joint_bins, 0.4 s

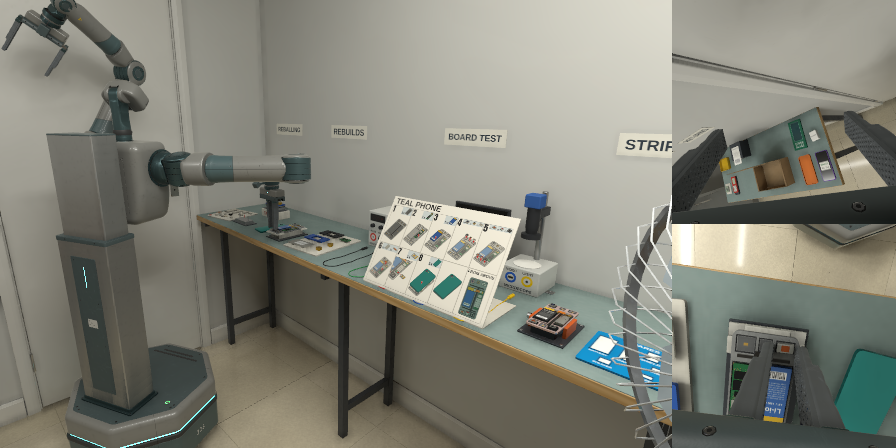R joints 103 81 -108 132 -92 84 78, 407 -422 875, 0 0 -100, 45 89 0, 23. L joints 145 -8 -1 92 -147 -105 -118, -22 335 1539, -19 64 -74, 64 -49 -59, 128. Torso joints 641. Base. Camera -1104 -1292 1345, 90 34 -26, 36 -93 0

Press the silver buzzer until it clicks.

127 128 128 129 128 128 129 46 128 128 128 128 128 128 128 255 128 128 128 128
